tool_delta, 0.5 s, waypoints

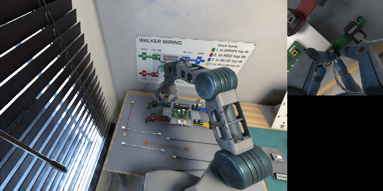R 145 687 573, -1 100 1, 15 -1 99, 2, tips 0 -11 156, 28 0 160, 0 10 157, -44 0 161. Base. Camera 806, 0 75 67, 100 0 0

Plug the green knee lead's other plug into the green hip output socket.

R500499498501500500498t500519489i500500500m500468476r500500500 B500500500
